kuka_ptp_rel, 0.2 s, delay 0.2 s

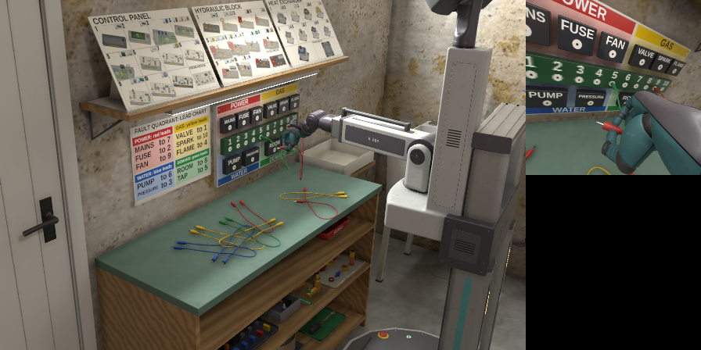R joints 12 90 24 -7 -41 38, 700 -130 224, 34 19 -92, 74 -65 14, 0, tips 19 36 104, 19 58 104, 7 33 70, -8 29 64, -17 31 57. Torso joints 688. Base. Camera -435 1900 1027, 48 -79 -37, -85 -53 2

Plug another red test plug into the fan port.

PTP_REL {A1 -2.16, A2 1.29, A3 15.3, A4 -10.54, A5 -4.21, A6 12.89}
